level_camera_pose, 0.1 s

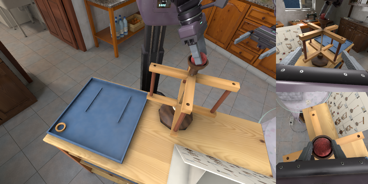R 218 287 399, 45 85 -28, -53 0 -85, 50. L 472 330 517, -87 26 -41, -43 0 90, 110. Base. Camera 690, 1 77 64, 100 -1 0
R554572350545585472447500415050 L618582379413526459457500590110 B500500500

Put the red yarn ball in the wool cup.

R554572350545585472447500415040
